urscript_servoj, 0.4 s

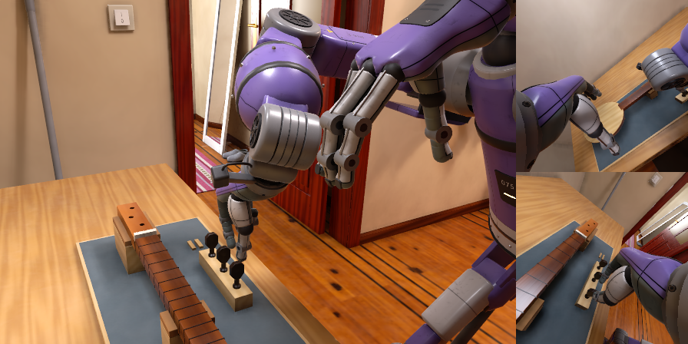R joints 136 5 -111 81 -88 107 -24, 531 -42 106, 0 0 -100, 9 -100 0, 10, tips 15 29 125, 15 64 125, 6 43 75, -10 40 66. L joints 141 61 -70 119 83 -97 56, 478 214 324, 0 0 -100, -100 0 0, 96, tips 15 12 123, 21 -106 124, 4 -106 125, -13 -107 122. Torso joints 335. Base. Camera 719 516 452, -34 -87 -36, -93 36 1
servoj([2.3681, 0.0887, -1.9422, 1.4188, -1.5443, 1.8597, -0.4177]) # right
rq_move(228) # right
set_thumb([0.015, 0.029, 0.125]) # right
set_index([0.015, 0.064, 0.125]) # right
set_middle([0.006, 0.043, 0.075]) # right
set_ring([-0.010, 0.040, 0.066]) # right
servoj([2.4564, 1.0575, -1.2247, 2.0773, 1.4565, -1.6963, 0.9851]) # left
rq_move(0) # left
set_thumb([0.015, 0.012, 0.123]) # left
set_index([0.021, -0.106, 0.124]) # left
set_middle([0.004, -0.106, 0.125]) # left
set_ring([-0.013, -0.107, 0.122]) # left
set_torso([0.335])
set_base([0.000, 0.000, 0.0000])

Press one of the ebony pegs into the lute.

servoj([2.3228, 0.0804, -1.9650, 1.4110, -1.5742, 1.8269, -0.4012]) # right
set_index([0.016, 0.064, 0.126]) # right
